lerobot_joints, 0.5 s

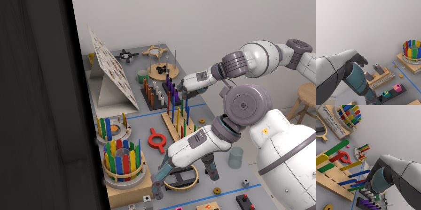R joints -7 86 58 121 48 -76 25, 649 -618 148, 12 -50 -86, 98 -7 18, 0, tips 21 47 153, 25 64 155, 9 54 87. L joints 138 16 -67 78 63 -99 55, 858 -54 331, 0 0 -100, -100 0 0, 119, tips 22 14 152, 30 -130 154, 6 -130 154. Torso joints 274. Base. Camera 1068 451 975, -21 -77 -61, -96 27 -1
{"right_j1.pos": -6.7, "right_j2.pos": 86.1, "right_j3.pos": 58.2, "right_j4.pos": 121.1, "right_j5.pos": 47.5, "right_j6.pos": -76.1, "right_j7.pos": 25.1, "right_grip.pos": 0, "right_thumb_x.pos": 21.2, "right_thumb_y.pos": 47.2, "right_thumb_z.pos": 152.5, "right_index_x.pos": 25.2, "right_index_y.pos": 63.8, "right_index_z.pos": 154.6, "right_middle_x.pos": 8.9, "right_middle_y.pos": 54.4, "right_middle_z.pos": 87.4, "left_j1.pos": 138.5, "left_j2.pos": 15.8, "left_j3.pos": -66.8, "left_j4.pos": 78.4, "left_j5.pos": 63.0, "left_j6.pos": -99.5, "left_j7.pos": 55.4, "left_grip.pos": 100, "left_thumb_x.pos": 21.5, "left_thumb_y.pos": 13.6, "left_thumb_z.pos": 151.9, "left_index_x.pos": 29.9, "left_index_y.pos": -129.6, "left_index_z.pos": 153.6, "left_middle_x.pos": 5.8, "left_middle_y.pos": -130.1, "left_middle_z.pos": 154.5, "t1.pos": 273.5, "forward.pos": 0.0, "left.pos": 0.0, "turn_left.pos": 0.0}

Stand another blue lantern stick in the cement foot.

{"right_j1.pos": 0.2, "right_j2.pos": 88.8, "right_j3.pos": 62.4, "right_j4.pos": 111.3, "right_j5.pos": 66.6, "right_j6.pos": -69.2, "right_j7.pos": 1.0, "right_grip.pos": 0, "right_thumb_x.pos": 22.4, "right_thumb_y.pos": 57.6, "right_thumb_z.pos": 149.2, "right_index_x.pos": 27.2, "right_index_y.pos": 52.8, "right_index_z.pos": 151.6, "right_middle_x.pos": 8.9, "right_middle_y.pos": 54.4, "right_middle_z.pos": 79.4, "left_j1.pos": 138.5, "left_j2.pos": 15.7, "left_j3.pos": -66.9, "left_j4.pos": 78.3, "left_j5.pos": 62.9, "left_j6.pos": -99.5, "left_j7.pos": 55.4, "left_grip.pos": 100, "left_thumb_x.pos": 21.5, "left_thumb_y.pos": 13.6, "left_thumb_z.pos": 151.9, "left_index_x.pos": 29.9, "left_index_y.pos": -129.6, "left_index_z.pos": 153.6, "left_middle_x.pos": 5.8, "left_middle_y.pos": -130.1, "left_middle_z.pos": 154.5, "t1.pos": 273.6, "forward.pos": 0.0, "left.pos": 0.1, "turn_left.pos": 0.0}
